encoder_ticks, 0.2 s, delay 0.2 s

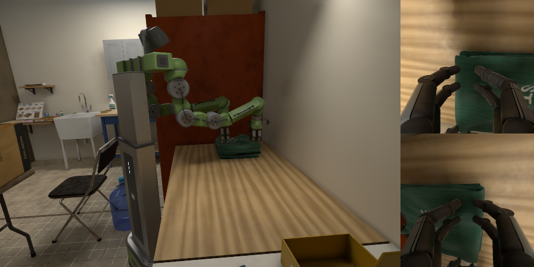R joints 26 10 57 44 141 138 -126, 566 -368 127, 14 18 -97, -60 -77 -23, 21, tips 18 -19 147, 18 18 147, -18 18 147, -18 -21 147. L joints -49 20 65 16 49 -123 -35, 414 -232 127, -7 -9 -99, 61 78 -12, 27, tips 18 21 147, 18 -21 147, -18 -21 147, -18 21 147. Torso joints 709. Base. Camera -583 -1180 533, 62 75 -25, 76 -65 -5
2339,2167,2691,2552,3654,3618,619,21,18,-19,147,18,18,147,-18,18,147,-18,-21,147,1488,2272,2784,2235,2609,649,1651,27,18,21,147,18,-21,147,-18,-21,147,-18,21,147,709,0,0,2048

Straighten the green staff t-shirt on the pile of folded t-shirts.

2336,2172,2658,2558,3673,3581,641,9,18,-12,146,18,9,145,-18,9,145,-18,-13,145,1479,2267,2756,2247,2589,683,1638,13,18,15,146,18,-15,146,-18,-14,146,-18,15,146,709,0,0,2048
